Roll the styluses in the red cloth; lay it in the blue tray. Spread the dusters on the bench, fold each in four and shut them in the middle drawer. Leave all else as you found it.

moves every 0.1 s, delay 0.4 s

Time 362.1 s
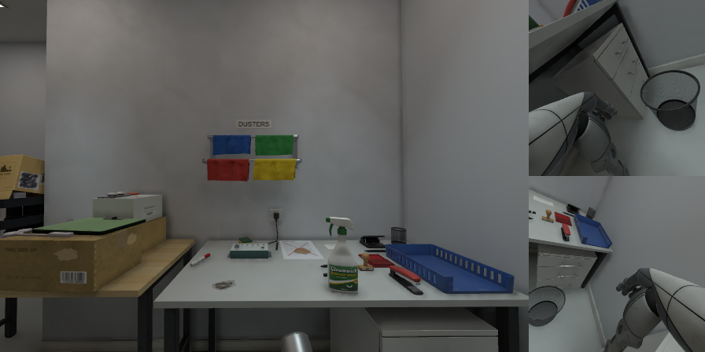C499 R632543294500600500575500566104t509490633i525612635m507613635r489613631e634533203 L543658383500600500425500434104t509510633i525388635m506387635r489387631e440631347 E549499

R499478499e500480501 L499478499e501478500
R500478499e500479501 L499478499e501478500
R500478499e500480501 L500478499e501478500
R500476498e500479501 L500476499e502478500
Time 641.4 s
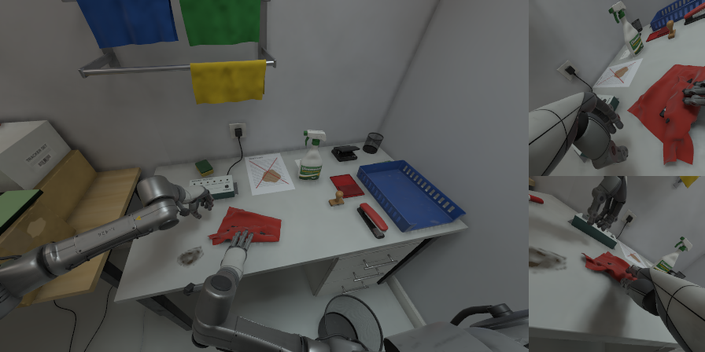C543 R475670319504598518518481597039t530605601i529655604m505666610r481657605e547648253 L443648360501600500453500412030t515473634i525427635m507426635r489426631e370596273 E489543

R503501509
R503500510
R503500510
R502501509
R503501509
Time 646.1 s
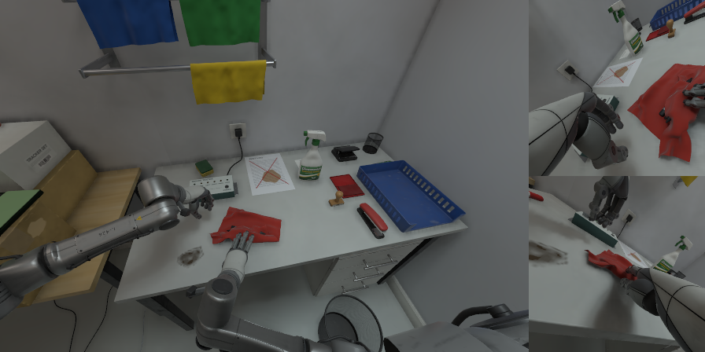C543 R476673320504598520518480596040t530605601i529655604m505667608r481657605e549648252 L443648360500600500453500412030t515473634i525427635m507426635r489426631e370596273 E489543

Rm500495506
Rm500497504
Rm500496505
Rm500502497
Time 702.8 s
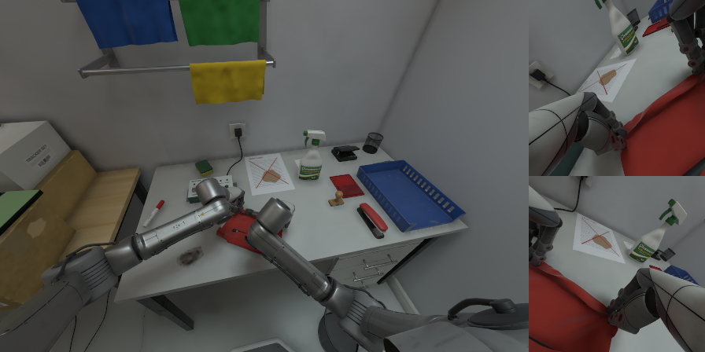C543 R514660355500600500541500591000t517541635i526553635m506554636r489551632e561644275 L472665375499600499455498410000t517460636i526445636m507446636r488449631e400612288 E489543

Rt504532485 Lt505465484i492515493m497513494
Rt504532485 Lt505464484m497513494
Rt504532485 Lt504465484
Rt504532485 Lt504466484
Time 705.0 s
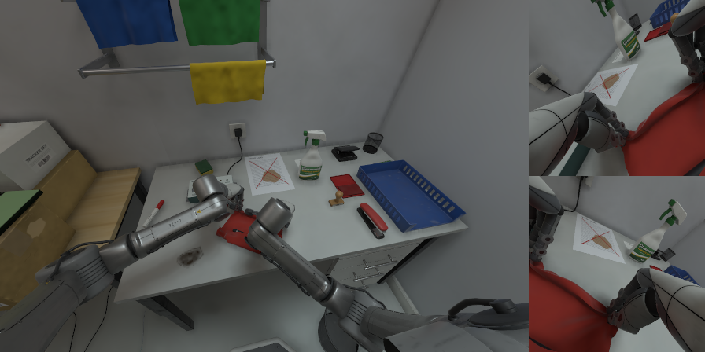C543 R514660354500600500541500591000t517541635i526553635m506554636r489551632e561644274 L472660374500600499455499411000t517456635i529447635m504449635r488449631e399610288 E489543

R503501514501492501500t504532486 L500501500500493500500t504466484
R503502514501492501500t504532485 L499501500500493500500t504466484
R504502514500492500500t504532485e513494512 L499501500500493500500t504466484
R504501515500493500500t504532485 L499501500501493500500t504466484
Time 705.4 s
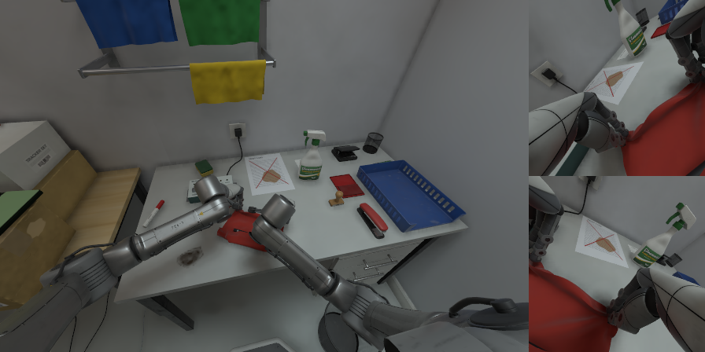C543 R516660359500600499533501594000t517541635i526553635m506554636r489551632e564643277 L471661375500600500463500407000t517456635i529446635m504449635r488449631e400612287 E489543

R503501515501493501500t504532486 L500501500501493500500t504466484
R502501513501492501500t504532486 L500501500500493500500t504466484
R501499512500491500500t504532486 L499500500500493501500t504466484
R500498513500491500500t504532485 L499499500500493501500t504466484
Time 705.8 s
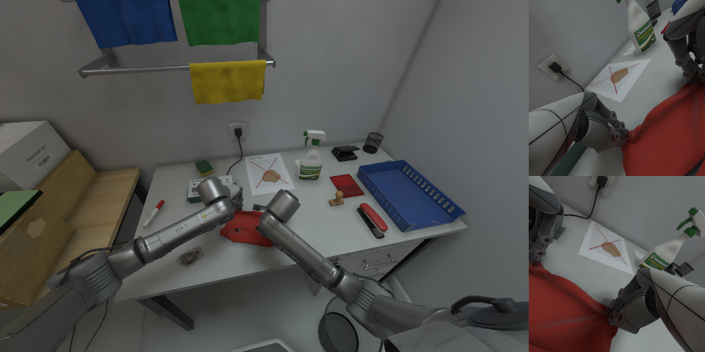C543 R517662365500600499522501598000t517542635i526553635m506554636r489551632e569641281 L471661375501600500472500404000t517455635i529446636m504449635r488449631e403615287 E489543

R500498514501491500500t504532485m499488494 L499499500500493500500t504467484
R499498513501491500500t504532485 L499500500500494500500t504467484
R499498512500492500500t504531486 L499500499500494500500t504467484
R499498513500492501500t504531486 L499499500500493500500t504467484
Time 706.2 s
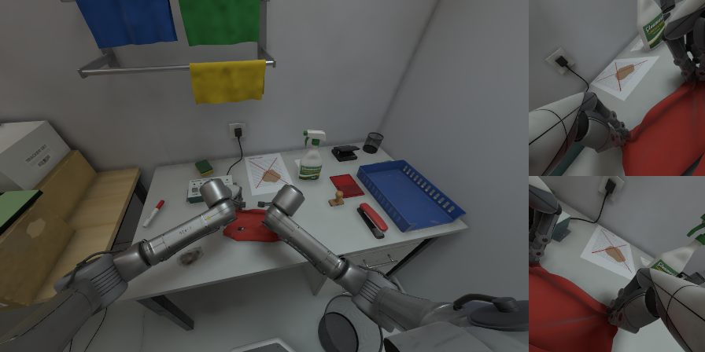C543 R517662371500600499511501599000t517542635i526553635m506554636r489551632e572639285 L471662376501600500482500402000t517455635i529446636m504449635r488449631e405617286 E489543

R499499513500491501500t504531486 L499499500500493500500t504467484
R500499513500491500500t504531486 L499498500501493501500t504467484
R499498513501491500500t504531486 L499498500501493500500t504467484
R500494506504493501500t504531486 L498496498503495500500t504467484
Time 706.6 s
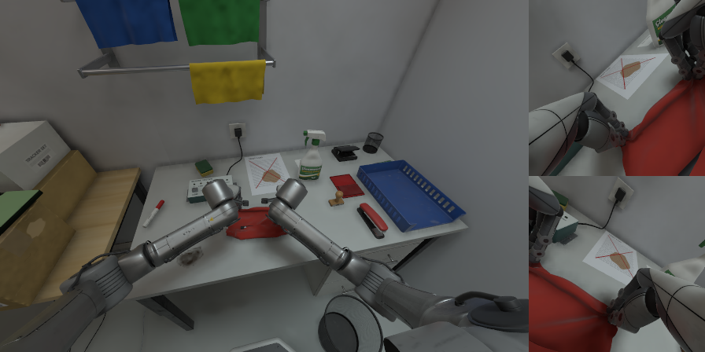C543 R517662377501600500499500600000t517542635i526553635m505553636r489551632e575636290 L470662376501600500491500400000t517455635i529446636m504449635r488449631e407618285 E489543

R501489497508496502500t504531486 L499493496506498500500t504467484e496502495
R501486491512498502500t504531486 L499490495509500501500t504467484e493503493
R500486489513498503500t504531486 L499489495510500501500t504467484e494505491
R500487490513498503500t504531486 L500490494510500500500t504467484e495507490
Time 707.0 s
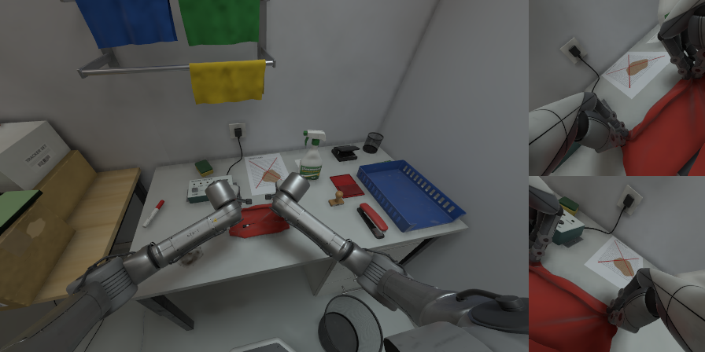C543 R517662383501600500486501599000t517542635i526553635m504553636r489551632e577633294 L470662376501600500501500400000t517455635i529446636m504449635r488449631e410620285 E489543

R501487491512499503500t504531486 L500490495510500500500t504467484
R500491493508499502500t504531486 L500493496507500500500t504467485
R500495496t504531486 Lt504467485
R500498499501500500500t504531486e502498502 Lt504467484
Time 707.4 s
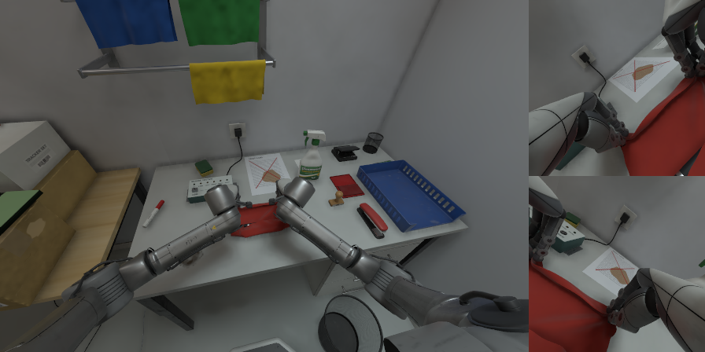C543 R517657382498599513482486597000t517543635i526553635m504553636r489551632e582635289 L470658375500599511503511401000t518455635i529446636m504449635r488449631e408621282 E489543

Rt504531486 Lt504467484
Rt504531486 Lt504467484
Rt504531486 Lt504467484
Rt504531486 Lt504467484
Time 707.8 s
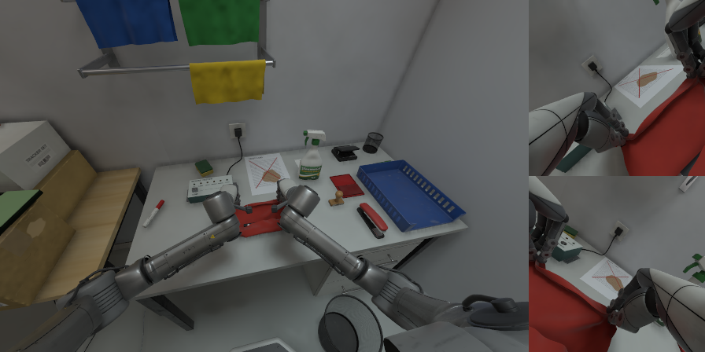C543 R517653380494597525481475595000t517542635i526553635m504553636r489551632e584637284 L470655375500598521503521402000t518455635i529446636m504449635r488449631e406623279 E489543

Rt504531486 Lt504467484
Rt504531486 Lt504467484
Rt504531486 Lt504467484
R500499499501500500500t504531486 L500498499501500500500t504467484
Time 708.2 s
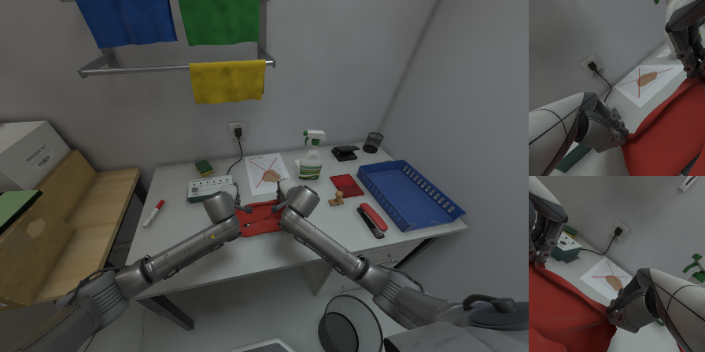C543 R517653380495597525481475595000t517542635i526553635m504553636r489551632e585637284 L470656375500598520503520402000t518455635i530446636m504449635r488449631e406623279 E489543

R500498497506500501500t504531486 L500497497505500500500t504467484
R500497496511500502500t504531486 L500496495509500500500t504467484
R501497494513500503500t504531486 L500496494511500500500t504467484
R501497494514500503500t504531486 L500496494511500501500t504467484
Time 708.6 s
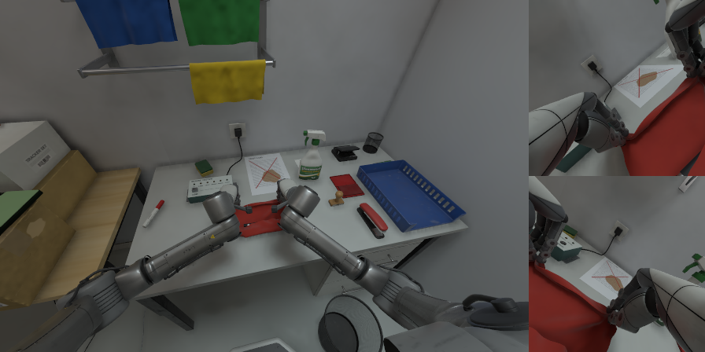C543 R517653380495597525481475595000t517542635i526553635m504553636r489551632e585637284 L470656375500598520503520402000t518455635i530446636m504449635r488449631e406623279 E489543

R501498494514500503500t504531486 L501497495511500500500t504467484
R501499495514500503500t504531486 L501497495510500500500t504467484
R501505494t504531486 L501502495506500500500t504467484
R501511493504500500500t504531486 L501507496t504467484e500502496
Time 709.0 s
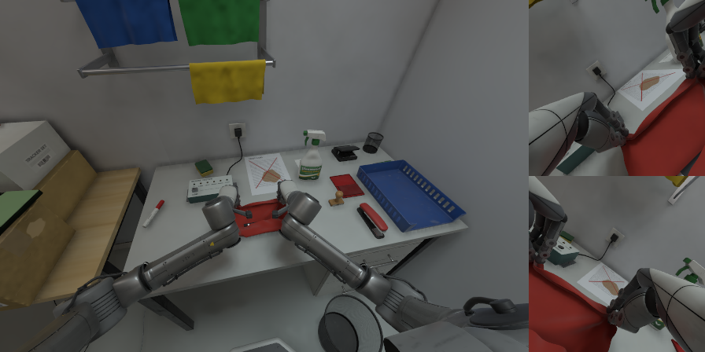C543 R517652379492593536482463591000t517542635i526553635m504553636r489551632e585639278 L470654374500595530503530405000t518455635i530446636m504449635r488449631e405626275 E489543

R501513493t504531486 L500511497t504467484e500502497
R501514494t504531486 L500511497t504467484e501502497
R501514494t504531486 L501510496t504467484
R501513494t504531486 L501509496t504467484
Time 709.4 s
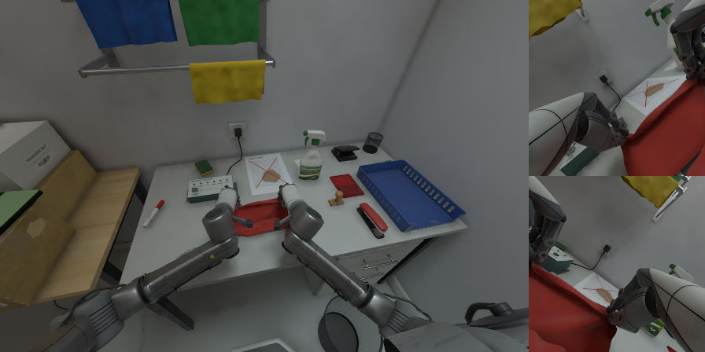C543 R518652378489585551483448584000t517542635i526553635m504553636r489551632e584642268 L470654373499591542503542409000t518455635i530446636m504449635r488449631e405629270 E489543

R501508495t504531486 Lt504467484
R500502498t504531486 Lt504467484
Rt504531486e503499504 Lt504467484
Rt504531486 L500500499t504467484
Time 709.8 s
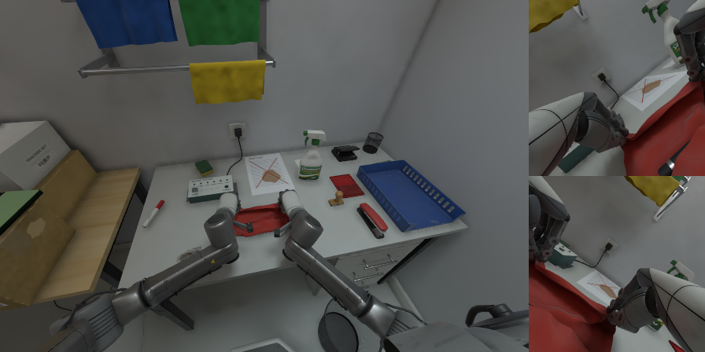C543 R518658376490585552483447583000t517542635i526553635m504553636r489551632e583644263 L470658372499591542503542409000t518455635i530446636m504449635r488449631e406630269 E489543

Rt504531486 Lt504467484
R500498499499500500500t504531486 L500498499t504467484
R500492500494500499500t504531486 L500493498496500500500t504467484
R500487502488500498500t504531486 L500487497491500500500t504467484
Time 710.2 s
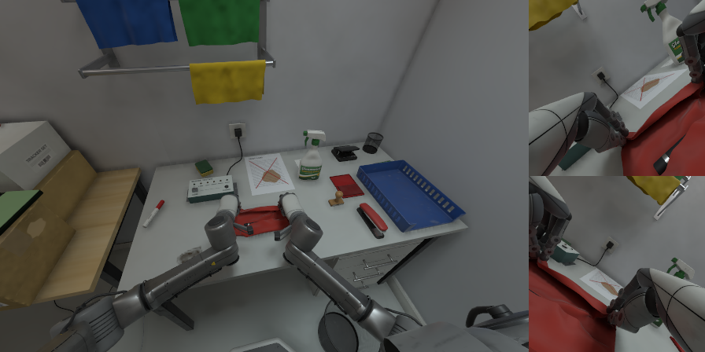C543 R518660375490585552483447583000t517542635i526553635m504553636r489551632e583644261 L470660371499591542503542409000t518455635i530446636m504449635r488449631e406631268 E489543

R499484502484500497500t504531486 L501484496488500500500t504467484
R499484502484500496500t504531486 L501484496488500499500t504467484
R499483501484499496500t504531486 L501484495487500499500t504467484
R499483500484499496500t504531486 L501484495487500500500t504467484e500486520
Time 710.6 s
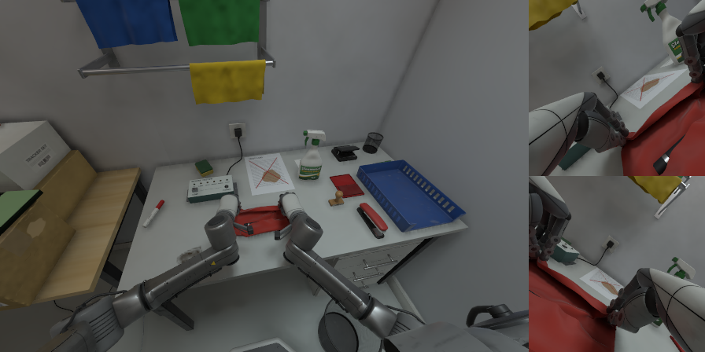C543 R518659375490586549483450585000t517542635i526553635m504553636r489551632e584643264 L470659371499592540503540408000t518455635i530446636m504449635r488449631e406630269 E489543

R500486497484500497500t504531486 L502486492488500500500t504467485e501487518
R501489493485500497500t504531486 L503489489488500500500t504467485
R502491490486500497500t504531486 L503490486487500500500t504467484
R501490489486500497500t504531486 L503490486487500500500t504467484
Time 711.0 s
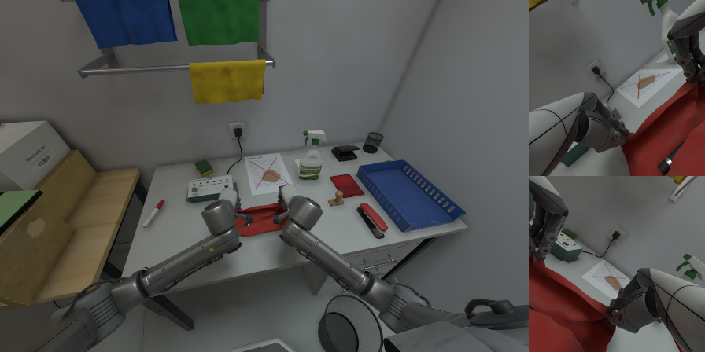C543 R518654375494595529481470594000t517543635i526553635m504553636r489551632e586639277 L471654369500597524503524403000t518455635i530446636m504449635r488449631e405626274 E489543

R502491490486500496500t504531486 L503490487488500500500t504467484
R502492490486500496500t504531486 L503492487488500500500t504467485
R502495489487500497500t504531486 L502495486488500500500t504467485
R501499488489500498500t504531486 L503499485488500500500t504467485
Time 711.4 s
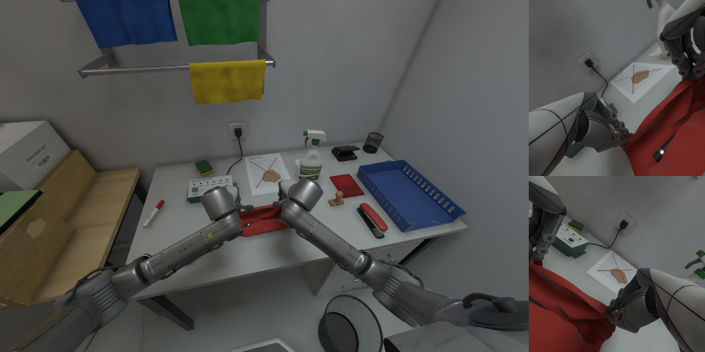C543 R519650372498600509480491598000t517543635i526553635m504553636r489551632e585635287 L472650364500600507503507400000t518455635i530446636m504449635r488449631e406622280 E489543

R502501488489500498500t504531486e497496509 L503501485489500500500t504467485
R502502487489500497500t504531486 L503502486489500500500t504467485
R503502488489500497500t504531486 L503502486489500500500t504467485
R502501488490500498500t504531486 L503501486490500500500t504467485
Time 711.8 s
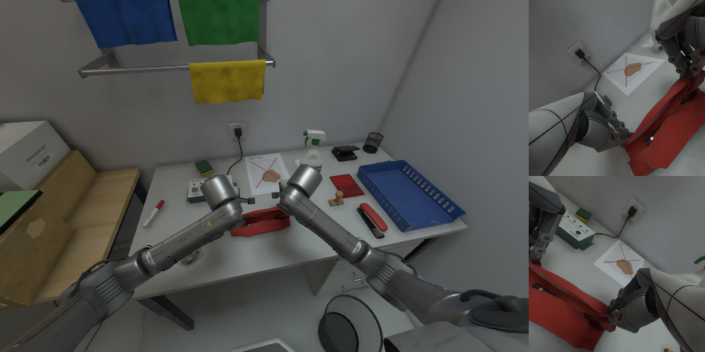C543 R520647367502599490480511597000t517543635i526553635m504553636r489551632e582632293 L473647358501599490503490401000t518455635i530446636m504449635r488449631e408620283 E489543

R501500492t504531486 L501500490494500500500t504467485
Rt504531486 Lt504467484
Rt504531486 Lt504467484
Rt504531486 Lt504467484
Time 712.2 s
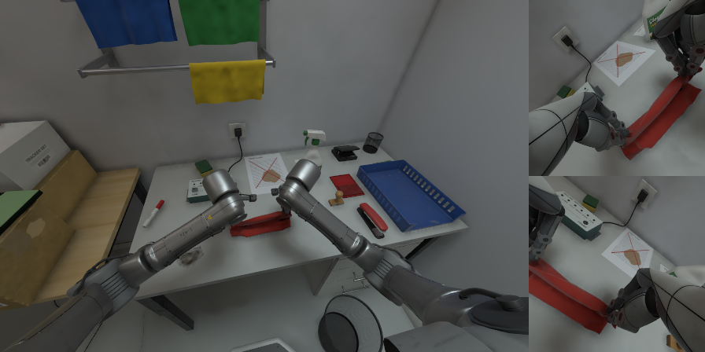C543 R521648362505597475480526595000t517543635i527553635m504553636r489551632e581631296 L474648352501597475503475403000t518454635i530446636m504449636r488449631e410620285 E489543

Rt504531486 Lt504467485
R500500498t504531486 L500500498501500500500t504467485
R501502494507500501500t504531486 L501502494507500500500t504467484
R502504490514500503500t504531486 L501504489514499500500t504467484
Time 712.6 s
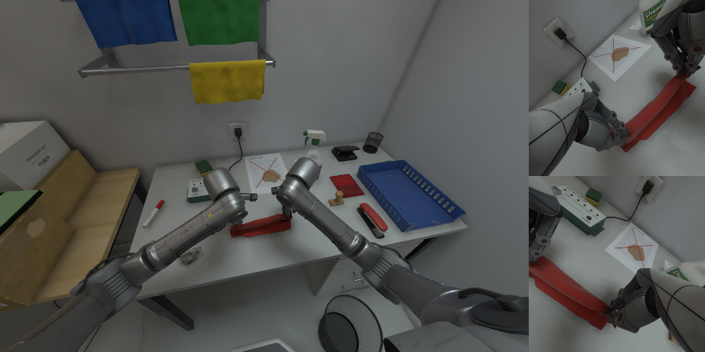C543 R521648360506595470481531593000t517543635i527553635m504553636r489551632e580631296 L475648349501595469503469405000t518454635i530446636m504449636r488449631e411620285 E489543

R503505487518500504500t504531486 L502505485518499501500t504467484
R502505486519500504500t504531486 L502506485519500501500t504467484e486512475
R502506487519500503500t504531486 L502507486519500500500t504467484e486511475
R502507488519500504500t504531486 L502507486519500500500t504467484
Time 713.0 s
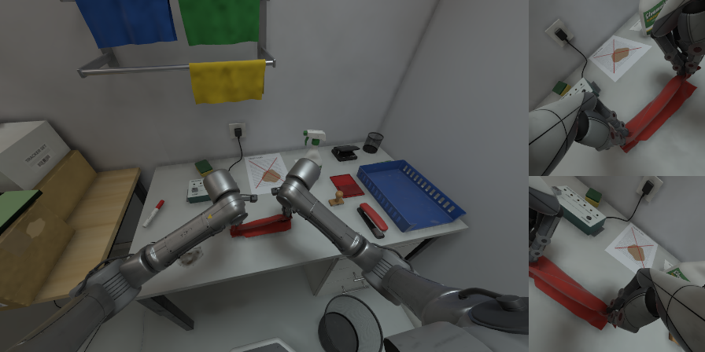C543 R521649359506596473481528594000t517543635i527553635m504553636r489551632e581632294 L475648348501596473503473404000t518454635i530445636m504448636r488449631e411621283 E489543

R502508488519500504500t504531486 L502507487519500500500t504467484
R502508487519500504500t504531486 L502508487519501501500t504467484
R502508487519500504500t504531486 L501509488519500501500t504467484
R502509488519500504500t504531486 L501510488519500500500t504467484
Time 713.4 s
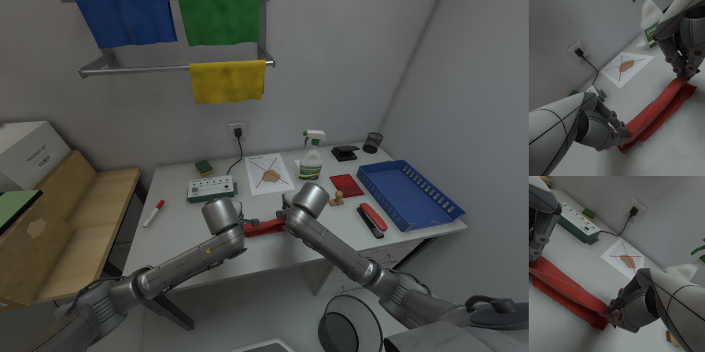C543 R522651356501600498480502598000t517543635i526553635m504553636r489551632e589637280 L476651345500600498503498400000t518454635i530445636m504448636r488449631e405627274 E489543

R502510488519500504500t504531486e506504452 L501510488520500500500t504467484e493509471
R502510488519500504500t504531486e502503452 L501510488519500500500t504467484e493507474
R501510491517500504500t504531486 L501511491517500500500t504467484
R501511494515500504500t504531486 L501511494516500500500t504467484
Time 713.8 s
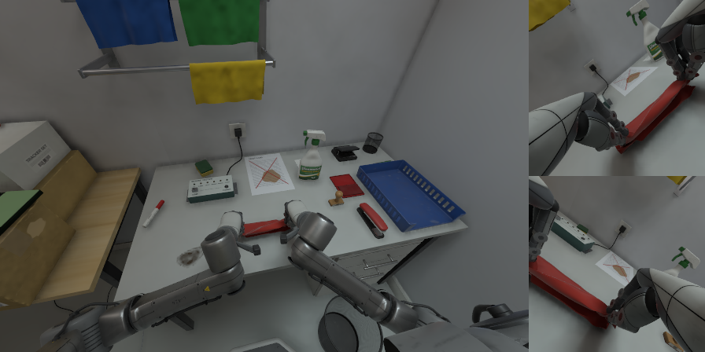C543 R523654352495597524481475595000t517543635i526553635m504553636r489551632e594640262 L476654341499597524503525403000t518454635i530445636m504448636r488449631e402632263 E489543

R501511496515500504500t504531486 L500511496515500501500t504467484
R501510496515500503500t504531486 L500512496514501501500t504467484
R501509496515500503500t504531486 L500512496514501500500t504467484
R500510495513499503500t504531486e466504464 L500511496513500500500t504467484
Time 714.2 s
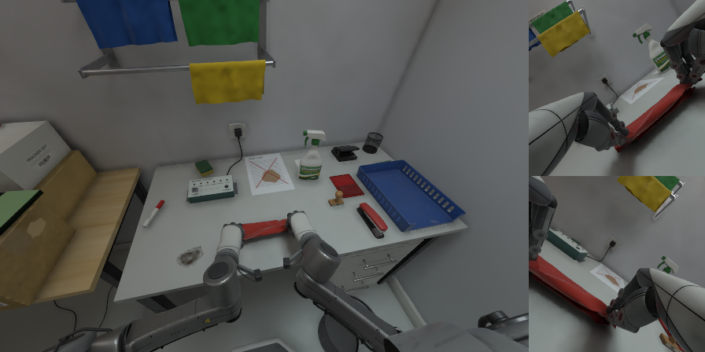C543 R524657349491588547483452586000t517543635i526553635m504553636r489551632e594641244 L477657338499588548503548413000t518454635i530445636m504448636r488449631e400635252 E489543

R499510496508499502500t504531486 L500507497509500500500t504467484
R500506498t504531486 Lt504467484
Rt504531486 Lt504467484
Rt504531486 Lt504467484
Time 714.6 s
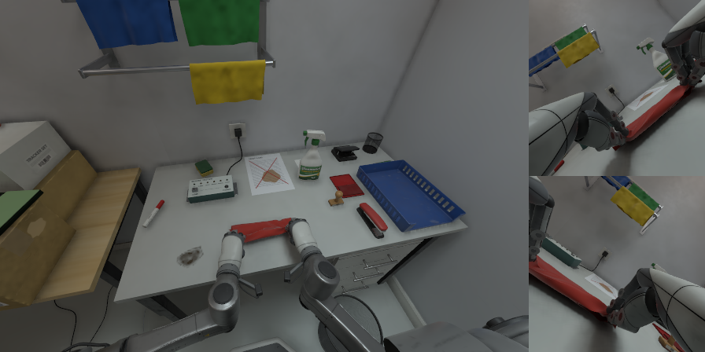C543 R524660349487576564486435574000t517543635i526553635m504553636r489551632e586643228 L477661337498576565502565424000t518454635i530445636m504448636r488449631e400637247 E489543

Rt504531486 Lt504467484
Rt504531486 Lt504467484
R500500499499500500500t504531486 L500500499499500500500t504467484
R500502500497500499500t504531486e497501502 L500502500497500500500t504467484
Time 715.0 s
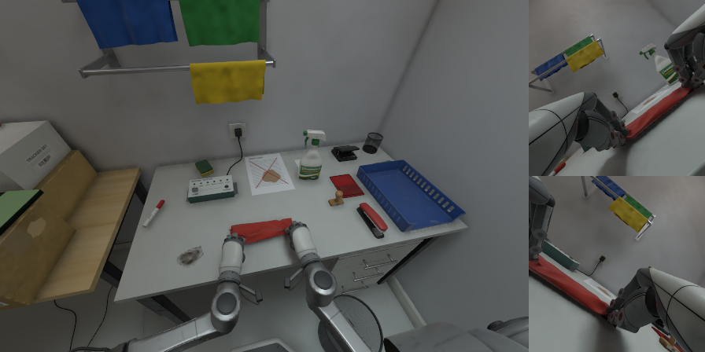C543 R524663348486571569486429570000t517543635i526553635m504553636r489551632e580644223 L477663337498571571502571429000t518454635i530445636m504448636r488449631e400637245 E489543

R500502501495500499500t504531486e499501505 L500503500495500500500t504467484
R499503501494500499500t504531486 L500503501494500500500t504467484
R499503500495500499500t503527488i495486494m501492495r500503500 L500502501494500500500t503472487i491515494m501507496r500497500
R500502499496500499500t500510495i498500499m502505498r500507500 L500500500496500500500t500492495i494502498m502494499r500492500
R500502499497500499500t498489499i499515501m502516499r500518501 L500500500498500500500t498511499i498487500m502481500r500480502
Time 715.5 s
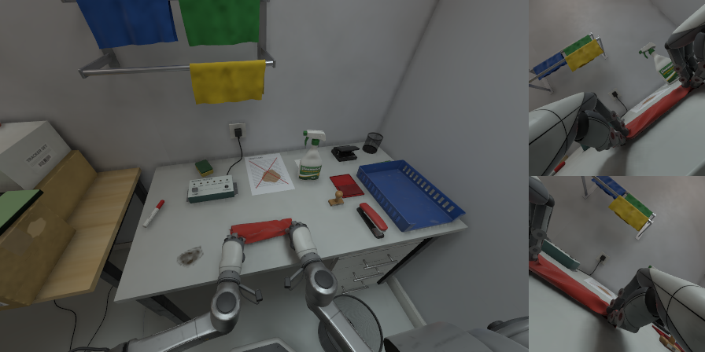C543 R524664348486572568486431571000t517543635i526553635m504553636r489551632e579644223 L477664337498572569502569428000t518454635i530445636m504448636r488449631e400637246 E489543

R500500500498500499500t497482500i497522500m501519500r500520500 L500499500498500500500t497519500i500481500m501478502r500480500e498498504
R500498500498500499500t496476501i498522499m500515499r500514500 L500499500498500500500t496521500i499481498m501483499
R500499499498500499500t496476502i498513499m500511500r500509499 L500499499498500500500t496525500m500491499r500491499
R500501499498500499500t496477502i499503500m500505500r500506500 L500501499498500500500t496525501i500497499
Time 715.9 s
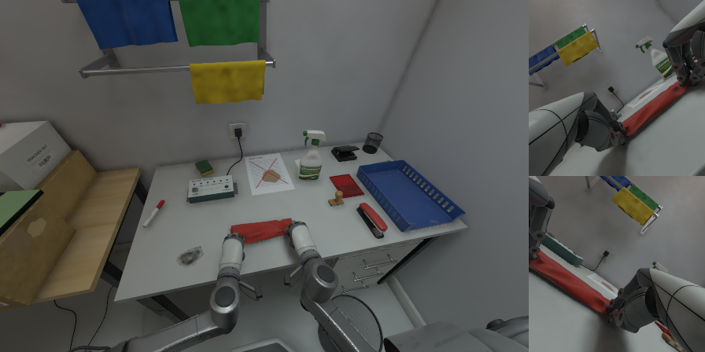C543 R524665349487577563485436575000t517544634i528554636m505555636r489554631e582644226 L477665338498577564502564423000t518453635i525442637m505447635r488446631e401638246 E489543

R500502499498500500500t496477502r500504500 L500501499498500500500t496525502
R501502499497500500500t496476502 L500502499497500500500t496524502
R501502499t496475503 L500502499497500500500t496525502
R501502499498501499500t496474503 Lt496526503
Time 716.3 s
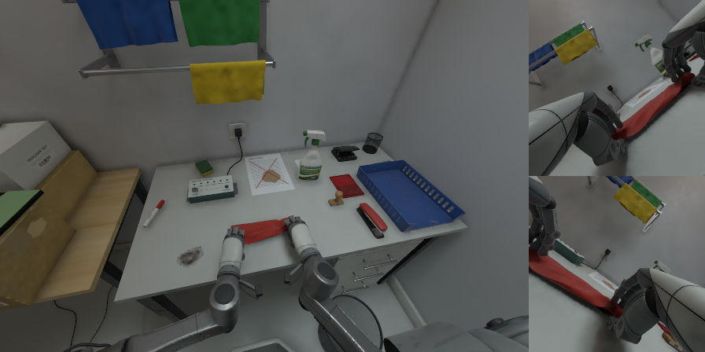C543 R524664349487579560484438577025t516535632i525578635m506575635r489573631e585644229 L477664338498579562502562421023t517463631i525423635m507425635r488426631e401637247 E489543

R500503499498501499500t495474503m500499500 L499503498498500500500
R501501499495500499500t495472502i500502500m500501500r500502500 L499501498495500500500t497512503i500502500r500501500
R503498499491500498500t495472502 L498498498491500500500t498503502i499503499
R504495500489500497500m500502500 L498495499489500500500t499506502i500498500m500498500r500498500
